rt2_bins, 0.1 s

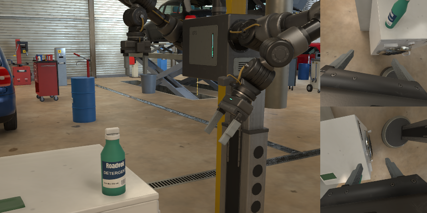R 457 21 337, -1 0 -100, -100 -7 1, 66. L 411 488 186, 56 -16 -81, -26 -96 0, 110. Camera 983 1263 434, -45 -88 -17, -89 45 0

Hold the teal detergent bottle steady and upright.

0 135 127 126 128 128 88 102 139 121 123 123 111 122 0
